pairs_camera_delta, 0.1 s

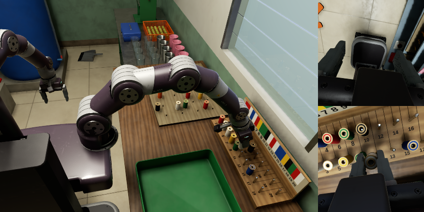R 361 152 938, 37 63 68, 15 69 -71, 24. L -548 -36 1183, -5 73 68, 98 -11 18, 94. Base. Camera 862, 5 -73 -68

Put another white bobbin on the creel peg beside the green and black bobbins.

R: position x=+7 y=+9 z=-6 rotation rx=+0.1 ry=+1.2 rz=+0.7 grip=-3 | L: position x=+0 y=+0 z=+0 | base forward=+0 left=+0 turn_left=+0.0
